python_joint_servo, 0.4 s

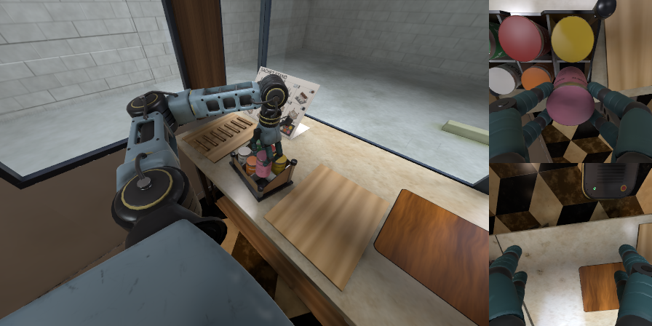R joints 9 122 16 116 -50 96 121, 343 -328 334, 0 0 -100, 0 100 0, 112, tips 19 -66 131, 19 66 131, -19 66 131, -19 -66 131. L joints 92 84 -83 117 -86 98 -62, 395 368 177, 0 1 -100, -8 -100 -1, 37, tips 19 27 130, 19 -27 130, -19 -28 131, -19 28 130. Torso joints 619. Base. Head 55 45. Camera 99 67 561, 40 58 -71, 82 -57 0
right.servo_j([0.164, 2.132, 0.280, 2.032, -0.866, 1.684, 2.108])
right.gripper.move(0.112)
right.move_thumb(0.019, -0.066, 0.131)
right.move_index(0.019, 0.066, 0.131)
right.move_middle(-0.019, 0.066, 0.131)
right.move_ring(-0.019, -0.066, 0.131)
left.servo_j([1.612, 1.469, -1.451, 2.037, -1.498, 1.717, -1.074])
left.gripper.move(0.037)
left.move_thumb(0.019, 0.027, 0.130)
left.move_index(0.019, -0.027, 0.130)
left.move_middle(-0.019, -0.028, 0.131)
left.move_ring(-0.019, 0.028, 0.130)
torso.move(0.619)
base.move(0.000, 0.000, 0.000)
head.move(0.961, 0.786)

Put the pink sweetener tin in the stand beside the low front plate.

left.servo_j([1.505, 1.475, -1.517, 2.053, -1.586, 1.576, -1.069])
left.gripper.move(0.023)
left.move_thumb(0.019, 0.017, 0.127)
left.move_index(0.019, -0.010, 0.125)
left.move_middle(-0.019, -0.009, 0.125)
left.move_ring(-0.019, 0.010, 0.125)
